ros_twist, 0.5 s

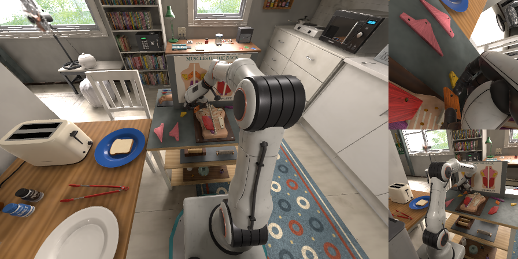R 668 74 853, 28 -18 -94, 8 98 -16, 16, tips 24 40 155, 25 93 156, 9 63 92, -14 60 82, -31 59 75. Base. Camera 20 150 1392, 66 -6 -75, -9 -100 0

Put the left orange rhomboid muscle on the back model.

twist: {linear: {x: -0.026, y: -0.110, z: -0.028}, angular: {x: -0.04, y: 0.00, z: 0.05}}
gripper: {position: 0.001}
thumb: {thumb_x: 0.000, thumb_y: 0.000, thumb_z: 0.000}
index: {index_x: 0.000, index_y: 0.000, index_z: 0.000}
middle: {middle_x: 0.000, middle_y: 0.000, middle_z: 0.000}
ring: {ring_x: 0.000, ring_y: 0.000, ring_z: 0.000}
little: {little_x: 0.000, little_y: 0.000, little_z: 0.000}
cmd_vel: {linear: {x: 0.000, y: 0.000}, angular: {z: 0.000}}
